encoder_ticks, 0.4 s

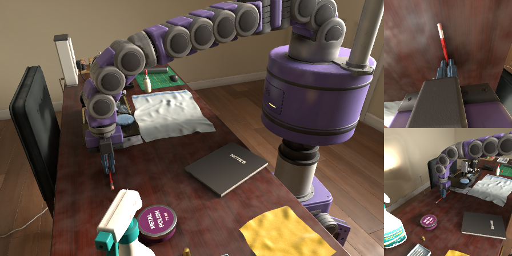R joints -5 33 -5 1 -1 25 -83, 738 161 763, 4 1 -100, 99 15 4, 6. Torso joints 96. Camera 622 842 1276, -17 -84 -51, -98 20 -1
1986,2419,1992,2060,2035,2334,1102,6,96

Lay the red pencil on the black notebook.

1987,2408,1989,2071,2040,2330,1108,0,96
